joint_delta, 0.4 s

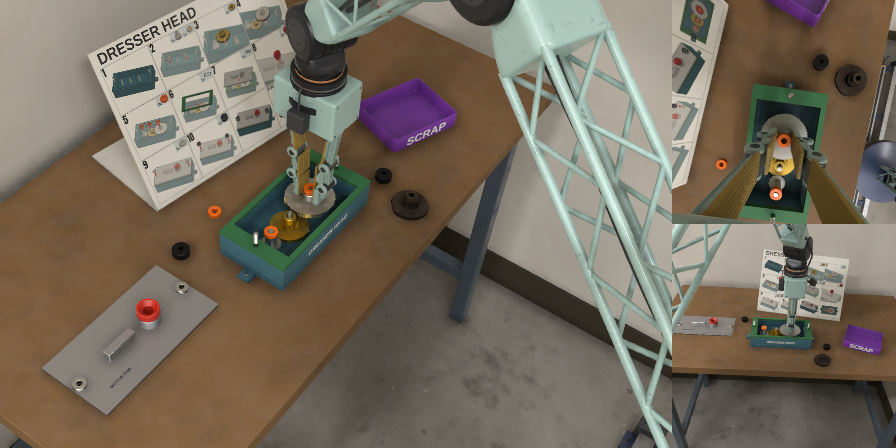R joints 23 50 88 0 42 -114, 835 -347 80, 0 0 -100, -100 -2 0, 27. Torso joints 148. Camera 202 599 1249, 35 -57 -74, -81 -58 7

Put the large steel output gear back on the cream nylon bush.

R500505501500493500485
